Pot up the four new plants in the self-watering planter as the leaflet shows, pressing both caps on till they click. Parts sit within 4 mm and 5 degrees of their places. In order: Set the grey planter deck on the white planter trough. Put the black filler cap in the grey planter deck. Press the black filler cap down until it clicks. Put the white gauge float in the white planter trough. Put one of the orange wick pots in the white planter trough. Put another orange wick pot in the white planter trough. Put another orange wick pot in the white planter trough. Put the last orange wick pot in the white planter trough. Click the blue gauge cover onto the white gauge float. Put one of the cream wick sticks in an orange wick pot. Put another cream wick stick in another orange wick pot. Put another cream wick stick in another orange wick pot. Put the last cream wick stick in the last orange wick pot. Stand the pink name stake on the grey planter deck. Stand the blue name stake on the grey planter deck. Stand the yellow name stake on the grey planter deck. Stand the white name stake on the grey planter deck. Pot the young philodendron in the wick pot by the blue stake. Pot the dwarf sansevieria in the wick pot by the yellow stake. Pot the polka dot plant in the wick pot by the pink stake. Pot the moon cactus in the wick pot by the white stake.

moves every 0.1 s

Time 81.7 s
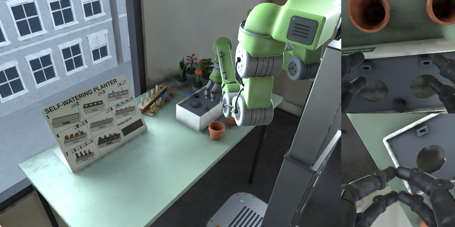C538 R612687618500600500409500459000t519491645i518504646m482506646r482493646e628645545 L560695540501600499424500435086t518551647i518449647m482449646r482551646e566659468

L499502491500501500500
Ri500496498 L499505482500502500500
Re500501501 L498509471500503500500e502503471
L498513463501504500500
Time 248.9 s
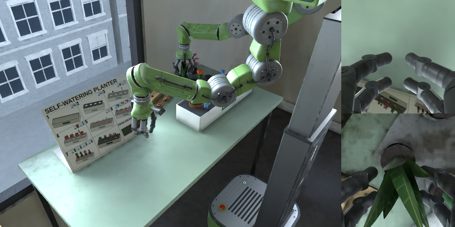C538 R520709622500600500600500505049t519468647i518533646m482533647r482467646e585625584 L477686461500600500456500410016t519516647i518484646m482484647r482516646e550645472

Rt500506500i500495500m500495500r500505500
Rt500506500i500495500m500495500r500505500
Rt500506500i500495500m500495500r500505500
Rt500506500i500495500m500495500r500505500
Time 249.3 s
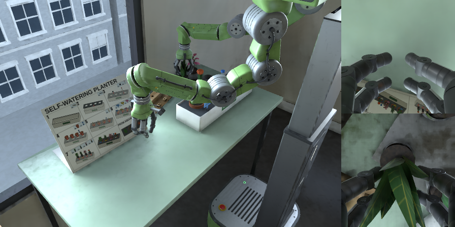C538 R520709622500600500600500505035t519476647i518527646m482527647r482473646e585625584 L477686461500600500456500410016t519516647i518484646m482484647r482516646e550645472

Rt500506500i500495500m500495500r500505500
Rt500506500i500495500m500495500r500505500
Rt500506500i500501500m500495500r500505500
Rt500501499i500501500m500495500r500505500
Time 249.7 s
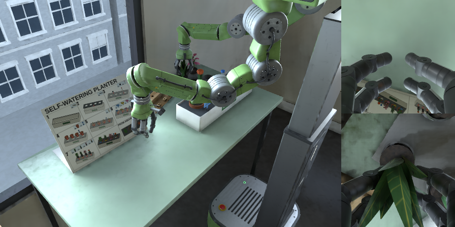C538 R520709622500600500600500505029t519482647i518527647m482521647r482479646e585625584 L477686461500600500456500410016t519516647i518484646m482484647r482516646e550645472

Rm500495500r500505500
Rm500495500r500505500
Rm500495500r500505500
Rm500495500r500505500
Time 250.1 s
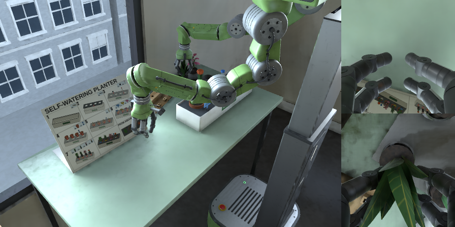C538 R520709622500600500600500505031t519480646i518527647m482515647r482485647e585625584 L477686461500600500456500410016t519516647i518484646m482484647r482516646e550645472

Rm500495500r500505500
Rt500502500i500495499m500496499r500503499
Rt500509497i500485496m500488495r500512495
Rt500516493i500476491m500480489r500520489
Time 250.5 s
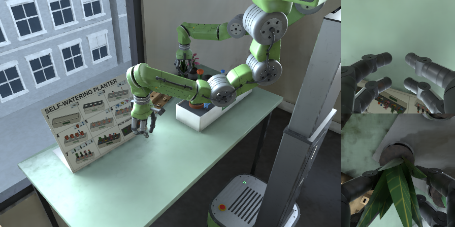C538 R520709622500600500600500505027t519481646i518524646m482506644r482493644e585625584 L477686461500600500456500410016t519516647i518484646m482484647r482516646e550645472

Rt500518492i500474490m500480489r500520489
Rt500519492i500474490m500482490r500518490
Rr500517491
Rm500483491
hold
R502497500
R502492500
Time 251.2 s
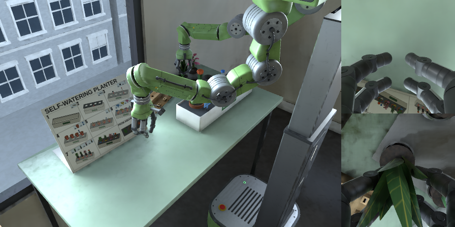C538 R520708622500600500600500505025t519483646i518524646m482505643r482495643e585625584 L477686461500600500456500410016t519516647i518484646m482484647r482516646e550645472

R502485500
R502476499e502492499 Le499501500
R502467498
R504467489500502500500
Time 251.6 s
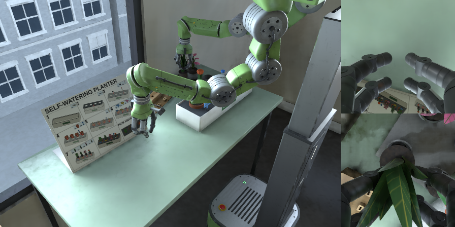C538 R520698622499600500600501505025t519483646i518524646m482505643r482495643e587623583 L477686461500600500456500410016t519516647i518484646m482484647r482516646e550645472

R506472478500505500500
R507477466500507499500
R508481457500509499500
R510485452499511499500
